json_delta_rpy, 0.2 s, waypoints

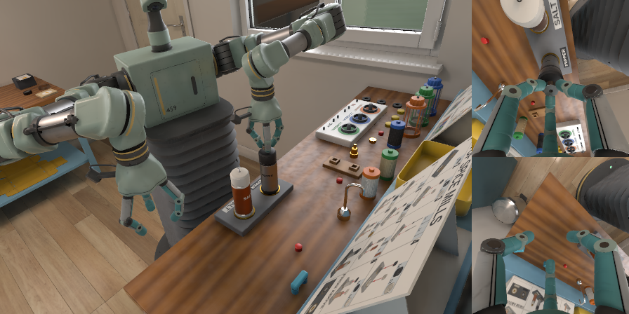R 515 -259 235, 0 0 -100, -43 90 0, 60, tips 0 -38 146, 33 19 146, -33 19 146. L 399 115 193, 0 0 -100, -88 -47 -1, 18, tips 0 18 146, 14 -9 146, -14 -9 146. Base. Camera 1023 -326 680, -73 39 -56, 54 84 -11

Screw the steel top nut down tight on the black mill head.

{"right": {"position": {"x": 0.0, "y": -0.5, "z": -0.1}, "rotation": {"roll": 0.0, "pitch": 0.3, "yaw": 0.2}, "thumb": {"thumb_x": 0.0, "thumb_y": 0.1, "thumb_z": 0.0}, "index": {"index_x": 0.6, "index_y": -0.7, "index_z": -0.1}, "middle": {"middle_x": 0.4, "middle_y": -0.3, "middle_z": 0.0}}, "left": {"position": {"x": -0.1, "y": -0.4, "z": 0.0}, "rotation": {"roll": 0.0, "pitch": 0.1, "yaw": -37.5}, "grip": 0.03, "thumb": {"thumb_x": 0.0, "thumb_y": -10.4, "thumb_z": -4.2}, "index": {"index_x": -10.5, "index_y": 9.4, "index_z": -6.1}, "middle": {"middle_x": 12.8, "middle_y": 7.5, "middle_z": -7.0}}, "base": {"forward": -0.5, "left": 0.6, "turn_left": 0.0}}
